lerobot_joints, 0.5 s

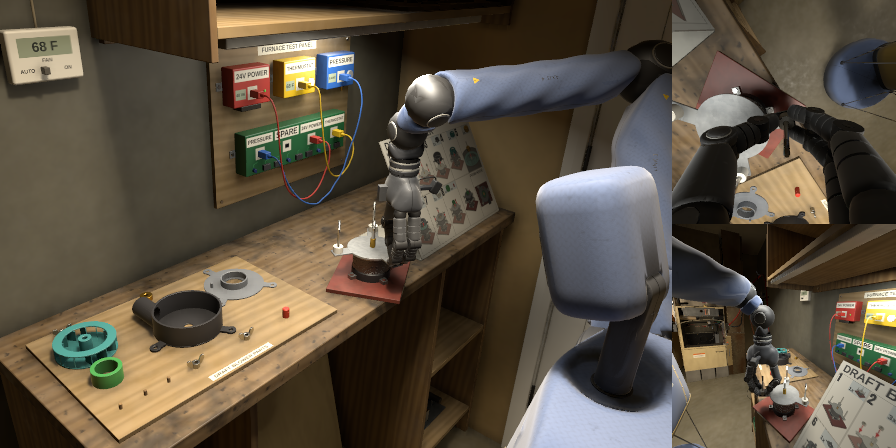R joints 161 45 -135 125 -76 43 10, 551 -313 102, 0 0 -100, -83 56 0, 10, tips 0 -18 177, 15 14 177, -15 17 179. Torso joints 358. Base. Camera -30 583 654, 58 -70 -42, -76 -65 4
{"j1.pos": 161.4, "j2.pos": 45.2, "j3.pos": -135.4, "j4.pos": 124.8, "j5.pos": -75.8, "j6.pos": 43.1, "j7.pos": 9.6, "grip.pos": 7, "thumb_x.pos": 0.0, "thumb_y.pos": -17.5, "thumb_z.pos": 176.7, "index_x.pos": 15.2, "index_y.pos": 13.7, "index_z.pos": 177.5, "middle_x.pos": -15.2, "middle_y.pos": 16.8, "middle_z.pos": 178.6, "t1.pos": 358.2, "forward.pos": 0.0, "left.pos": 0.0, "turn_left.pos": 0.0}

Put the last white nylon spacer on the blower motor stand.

{"j1.pos": 165.1, "j2.pos": 42.4, "j3.pos": -135.2, "j4.pos": 119.8, "j5.pos": -80.0, "j6.pos": 48.8, "j7.pos": 4.1, "grip.pos": 21, "thumb_x.pos": 0.0, "thumb_y.pos": -31.1, "thumb_z.pos": 176.3, "index_x.pos": 15.2, "index_y.pos": 28.7, "index_z.pos": 177.6, "middle_x.pos": -15.2, "middle_y.pos": 30.2, "middle_z.pos": 177.9, "t1.pos": 358.6, "forward.pos": -0.1, "left.pos": -0.1, "turn_left.pos": 0.0}
